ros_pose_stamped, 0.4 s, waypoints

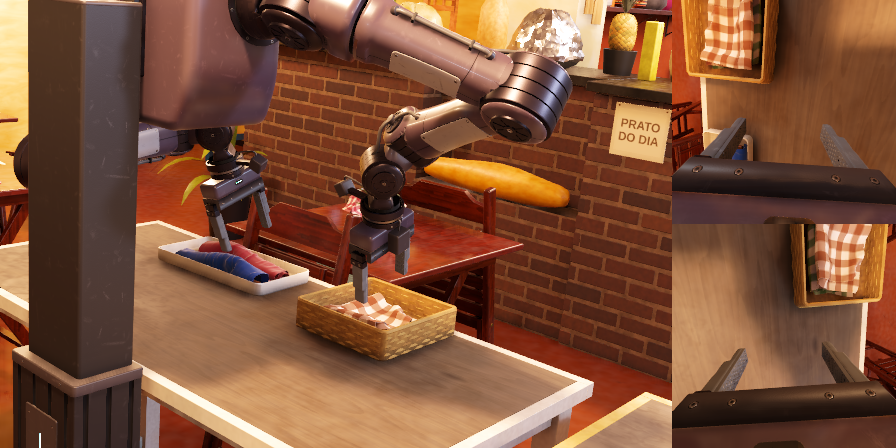R 361 -162 192, 29 14 -95, 95 0 30, 94. L 360 172 193, 30 -14 -94, -95 0 -30, 94. Base. Camera -802 -1076 667, 73 64 -25, 67 -73 8
right_pose: {position: {x: 0.3609, y: -0.1625, z: 0.1916}, orientation: {x: 0.689, y: 0.706, z: 0.155, w: 0.057}}
right_gripper: {position: 0.0937}
left_pose: {position: {x: 0.3603, y: 0.1719, z: 0.1927}, orientation: {x: -0.690, y: 0.705, z: -0.156, w: 0.059}}
left_gripper: {position: 0.0937}
base: {forward: 0.0000, left: 0.0000, turn_left: 0.000}

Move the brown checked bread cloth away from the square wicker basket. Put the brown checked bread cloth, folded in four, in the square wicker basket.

right_pose: {position: {x: 0.3586, y: -0.1637, z: 0.1926}, orientation: {x: 0.689, y: 0.706, z: 0.156, w: 0.057}}
left_pose: {position: {x: 0.3582, y: 0.1710, z: 0.1935}, orientation: {x: -0.690, y: 0.705, z: -0.157, w: 0.059}}
base: {forward: 0.0002, left: 0.0001, turn_left: 0.000}
